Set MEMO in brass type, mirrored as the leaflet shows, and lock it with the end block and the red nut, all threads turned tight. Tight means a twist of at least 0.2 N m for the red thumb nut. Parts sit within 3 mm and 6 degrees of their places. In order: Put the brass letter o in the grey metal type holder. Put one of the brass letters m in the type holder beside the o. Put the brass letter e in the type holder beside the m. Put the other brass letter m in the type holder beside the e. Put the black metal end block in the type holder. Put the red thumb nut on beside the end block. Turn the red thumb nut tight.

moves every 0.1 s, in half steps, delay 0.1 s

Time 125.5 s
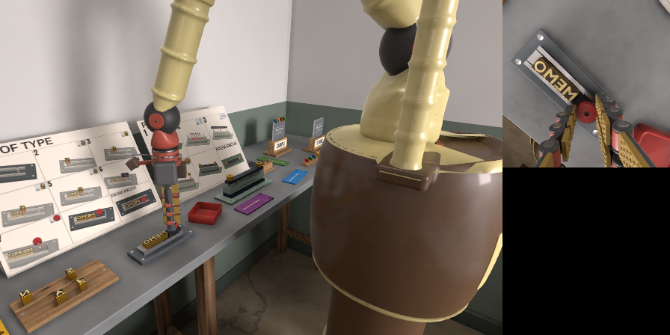C521 R449608421500600500483500599030e496444417

hold
hold
hold
R502480500
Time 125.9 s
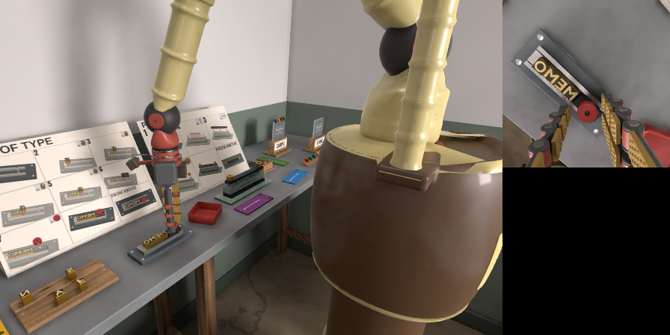C521 R449608421500600500484500599039e496444418

R502460500500500502540
R502438500499500508540
R502428498496500511540
R500436498493500519540
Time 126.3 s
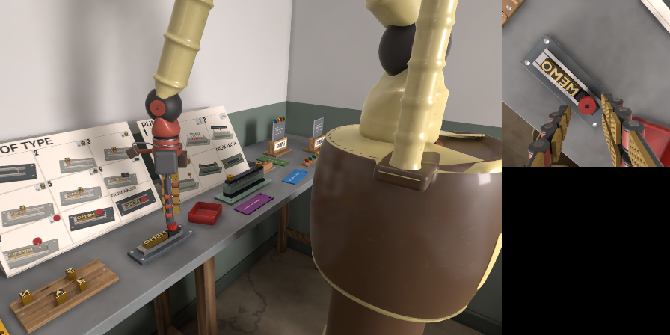C521 R449597421495600499484500599044e503435418

R498452500490500525540
R498460502489500527539
R497460504489500527500
R499460504492500525500
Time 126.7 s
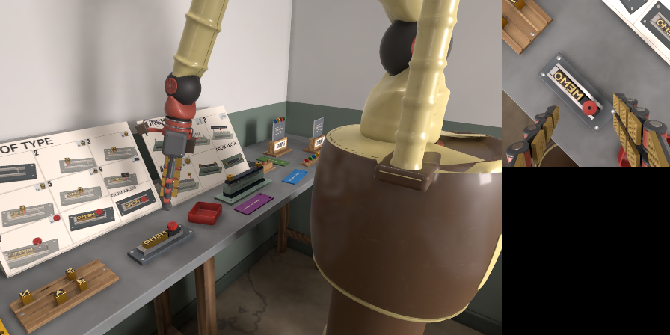C521 R448588421476597491483505599077e516429420

R500462502492500525500
R500466500491500527500
R500468500489500527500
R500468500490500525500e567524499
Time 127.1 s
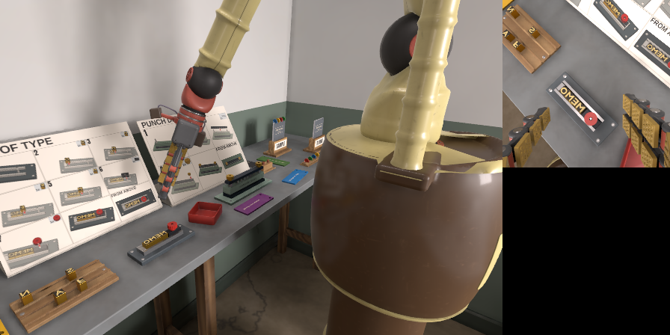C521 R447581421458590485482508598090e538434419

R498468500490500525500
R498470500492500525500
R498464498491498529500e553522499
R503460496489498530500e525504506
